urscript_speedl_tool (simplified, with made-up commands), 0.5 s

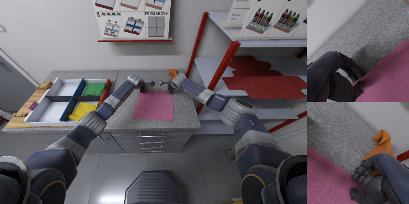R 127 621 585, 0 100 1, -2 -1 100, 16, tips 15 33 123, 23 63 124, 6 63 124, -10 40 65, -21 39 58. L -85 624 583, 0 100 1, -5 1 -100, 1, tips 16 -43 120, 23 -59 123, 6 -58 122, -10 -40 62, -21 -39 56. Base. Head 0 52. Camera 636, 0 79 61, 100 0 0

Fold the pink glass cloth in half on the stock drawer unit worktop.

right: speedl(in_tool([0.000, -0.001, 0.003, 0.00, 0.00, 0.00]), a=5)
right: rq_move(255)
right: set_thumb([0.000, 0.006, 0.000])
right: set_index([-0.001, -0.009, -0.001])
right: set_middle([-0.002, -0.010, -0.003])
right: set_ring([0.000, 0.000, -0.009])
right: set_little([0.002, 0.002, -0.006])
left: speedl(in_tool([0.001, -0.001, 0.003, 0.01, 0.00, 0.00]), a=5)
left: rq_move(255)
left: set_thumb([-0.002, 0.012, 0.007])
left: set_index([0.001, -0.001, 0.002])
left: set_middle([-0.001, -0.001, 0.003])
left: set_ring([0.000, -0.001, -0.006])
left: set_little([0.001, -0.002, -0.008])
set_base([0.000, 0.000, 0.000])
set_head([0.00, 0.00])
